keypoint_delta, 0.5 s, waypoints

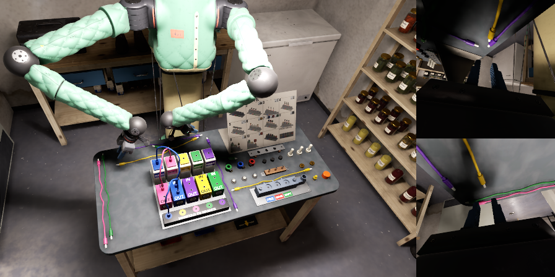R -350 1114 822, -48 87 -13, 27 0 -96, 26. L 9 1113 1012, 59 71 40, -56 0 83, 23. Base. Camera 1210, 6 76 65, 100 -8 0

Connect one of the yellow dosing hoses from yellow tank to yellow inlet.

R499571508499499488507499490 L503571497499500500500499500 B500500500
